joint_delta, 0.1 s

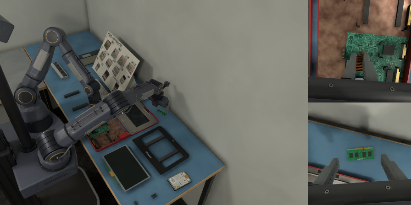R joints 0 61 14 55 -34 51 1, 709 -128 59, 34 12 -93, 33 -94 0, 82. L joints -16 42 18 116 -32 30 -31, 358 -32 32, 0 -28 -96, -100 -1 0, 12. Torso joints 481. Base. Camera -8 -1016 1160, 44 58 -68, 83 -56 5

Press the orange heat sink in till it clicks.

R500501501495501504498500 L496521487498490481505500 T498 B500500500
